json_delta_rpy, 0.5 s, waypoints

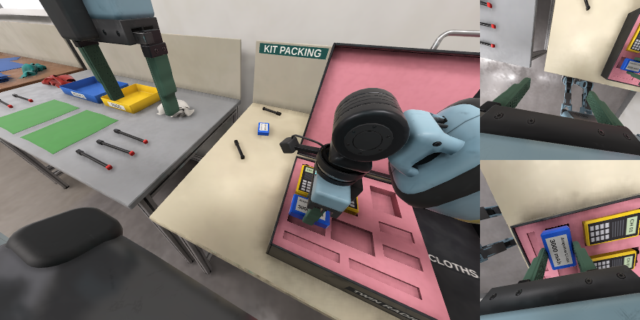R 434 -32 109, 1 1 -100, 100 0 1, 49. L 366 276 321, 0 0 -100, 0 -100 0, 110. Base. Head 25 44. Camera 210 34 425, 65 30 -70, 42 -91 0

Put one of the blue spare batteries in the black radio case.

{"right": {"position": {"x": 2.3, "y": -4.9, "z": -10.8}, "rotation": {"roll": -0.1, "pitch": 0.0, "yaw": 0.0}, "grip": 0.36}, "base": {"forward": 0.0, "left": -0.1, "turn_left": 0.0}}
